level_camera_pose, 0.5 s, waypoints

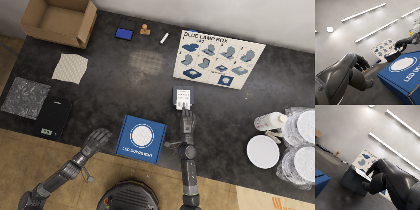R 148 1035 208, 3 59 81, 3 -81 59, 13, tips 15 27 124, 16 66 126, 6 44 74, -10 40 66, -22 39 60. L -250 980 62, 52 64 56, -39 76 -51, 39, tips 15 -20 124, 21 -74 125, 4 -74 125, -12 -75 121, -27 -76 109. Base. Camera 1113, 0 97 23, 100 0 0
R537759302503559581503419559013t500500500i500500500m500500500r500500500l500500500 L438745265552564556461576449039t500500500i500500500m500500500r500500500l500500500 B500500500

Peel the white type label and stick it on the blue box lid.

R537759306503559581503419558013m500500499l501500500 L437745265i500499500 B500499500
